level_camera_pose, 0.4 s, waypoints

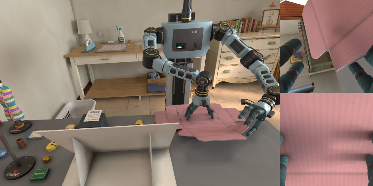R 293 558 738, 0 100 0, 100 0 1, 112, tips 17 -66 131, 19 67 131, -19 67 130, -19 -66 131. L 416 473 547, -81 33 -49, 28 94 17, 68, tips 19 44 131, 19 -41 131, -19 -42 131, -19 42 131. Base. Camera 1332, -3 47 88, 100 6 0
R573639435500600500600500501112t500500500i500500500m500500500r500500500 L604618387419533451528594517068t500500500i500500500m500500500r500500500 B500500500

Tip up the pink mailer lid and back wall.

R573641435500600496600500500112t501501501i500498501m500498501r500502501 L605600402403505475505600502065t500496500i500499500
